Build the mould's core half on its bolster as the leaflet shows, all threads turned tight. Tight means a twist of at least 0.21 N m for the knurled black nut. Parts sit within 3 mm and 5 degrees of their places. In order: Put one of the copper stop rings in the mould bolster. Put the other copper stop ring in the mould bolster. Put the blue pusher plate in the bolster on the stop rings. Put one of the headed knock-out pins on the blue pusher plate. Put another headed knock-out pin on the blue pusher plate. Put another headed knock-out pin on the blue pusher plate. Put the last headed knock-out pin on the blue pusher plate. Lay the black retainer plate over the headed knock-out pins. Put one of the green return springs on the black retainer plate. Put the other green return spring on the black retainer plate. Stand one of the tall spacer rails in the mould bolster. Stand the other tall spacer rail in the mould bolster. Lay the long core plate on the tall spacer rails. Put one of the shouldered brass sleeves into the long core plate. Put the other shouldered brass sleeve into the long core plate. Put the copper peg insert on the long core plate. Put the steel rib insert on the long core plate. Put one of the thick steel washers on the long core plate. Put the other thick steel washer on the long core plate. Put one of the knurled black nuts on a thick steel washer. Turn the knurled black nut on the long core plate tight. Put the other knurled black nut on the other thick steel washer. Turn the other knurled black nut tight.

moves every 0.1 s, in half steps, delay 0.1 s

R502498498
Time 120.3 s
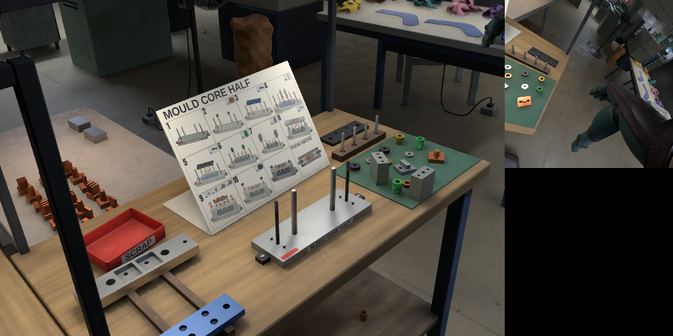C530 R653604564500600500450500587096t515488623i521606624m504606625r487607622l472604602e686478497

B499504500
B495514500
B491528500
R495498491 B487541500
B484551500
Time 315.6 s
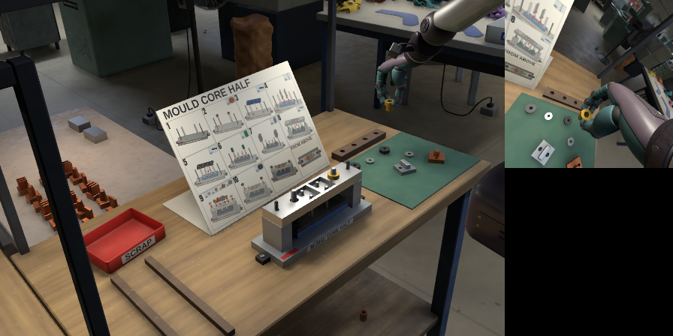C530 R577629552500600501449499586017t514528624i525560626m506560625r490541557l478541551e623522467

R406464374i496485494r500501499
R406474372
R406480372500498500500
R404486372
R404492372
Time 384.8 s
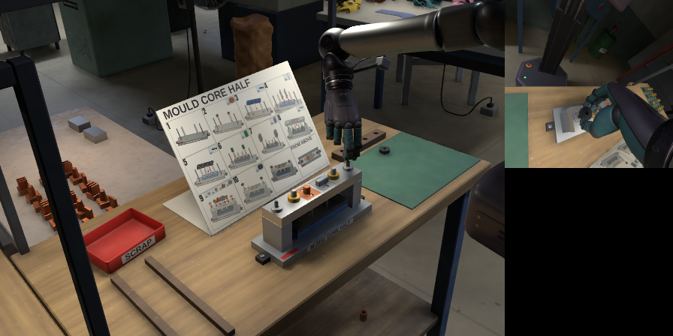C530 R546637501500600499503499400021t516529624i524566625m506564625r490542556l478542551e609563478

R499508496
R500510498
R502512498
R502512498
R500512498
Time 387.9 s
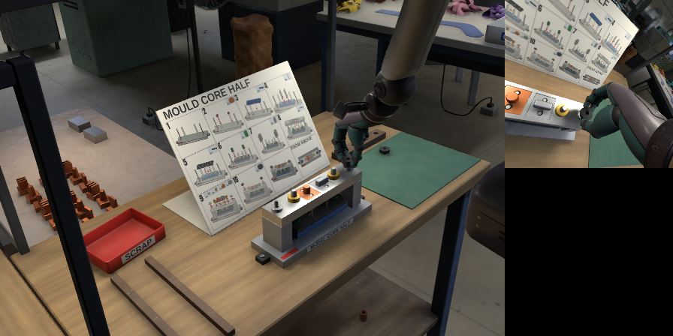C530 R546642500500600500471500596021t514529624i524565624m506564624r490542556l478542551e563508442

R505504497500582498500
R503504496500580498500e323630311
R500502498500578500500t502523492m499491497r500501500
R500500498502580500500
R500500498502596500500
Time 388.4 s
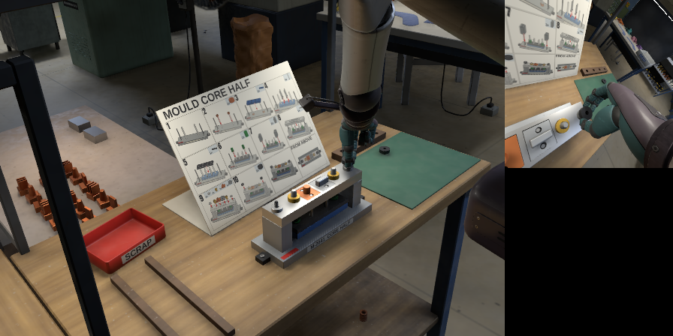C530 R547642500500600499531501595020t516529624i524565625m506563624r490543556l478542551e529533407

R498500498502612498500
R498500498500626498500
R500502500500630498500
R502502500500632500500
R502502500500632500500
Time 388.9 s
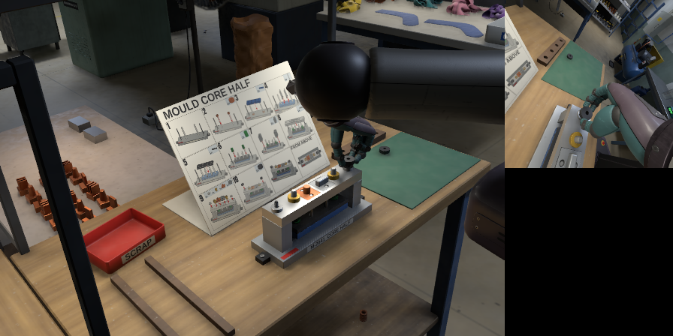C530 R546642500499600501593500538020t515529624i524565625m506564624r490543556l478542551e524560406

R502502500498632500500
R502500500498626500500
R502500498498590500500
R502500498498548500500
Re508512515
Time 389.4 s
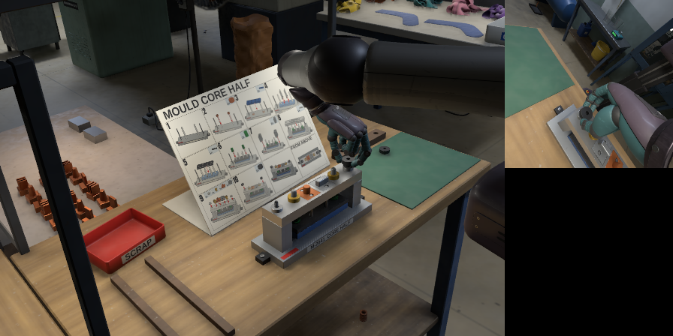C530 R546642500501600501589500454020t515529624i524565625m506564624r490543556l478542551e531562427

hold
hold
hold
R504500499500496502500t502519494i499490498m500493498
R506500499500484502500t501507498i499496499m500497499
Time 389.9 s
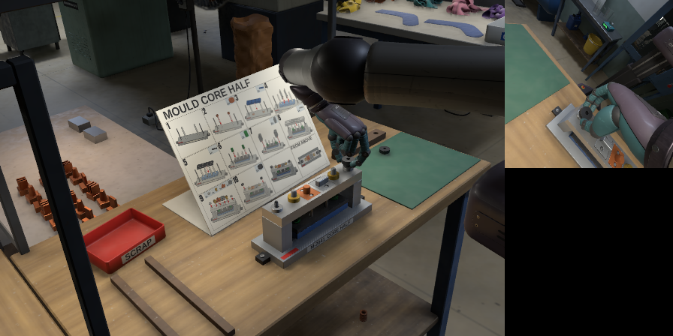C530 R546642500501600500587499451020t515529624i524565625m506564624r490543556l478542551e531563428

R506500499500446502500t500499500i500501500m500501500
R506500499502408500500t500497500i500503500m500503500
R504500501502382500500t499496500i500505500m500505500e464496381
R502498500502374498500m500504500
R504496501500370498500t500498500m500503500
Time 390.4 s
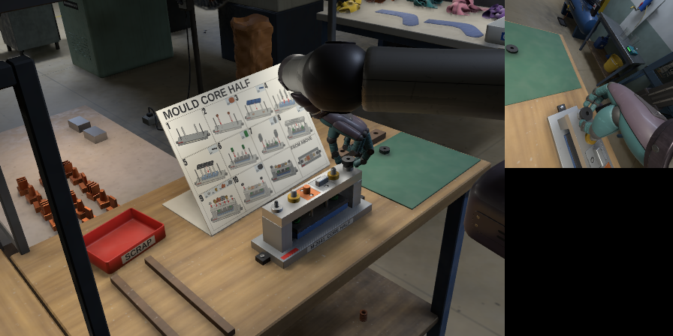C530 R546642500499600500600501504028t516525624i524569625m506567624r490543556l478542551e525562410

R502496498502370498500t500498500i500499500r500499502l500499501
R504498499502374498500i500500501m500502500r500500504l501498505e499418441
R504498499502380498500r500499504l500498504
R504498499502392498500m501502500r500498506l501498504
R506500499502404498500m501501501r500498505l500499505
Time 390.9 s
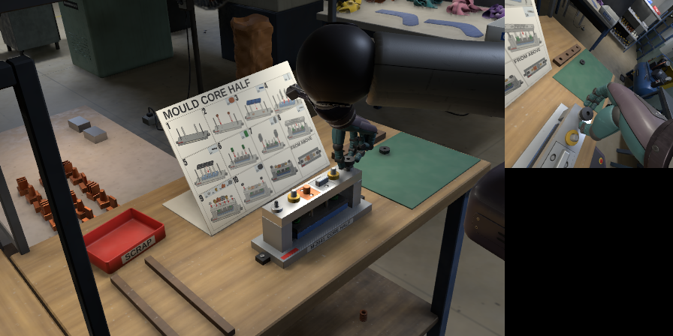C530 R546642500500600499555501584033t515523624i523571626m506570624r490542560l478540555e525541402

R506500499502414500500r500500503
R504496499502418500500i500501500r500500502
R500492500502420500500r500500502l501500501e666380673
R496490501502418502500e665424649
R494492499500416502500e666454633
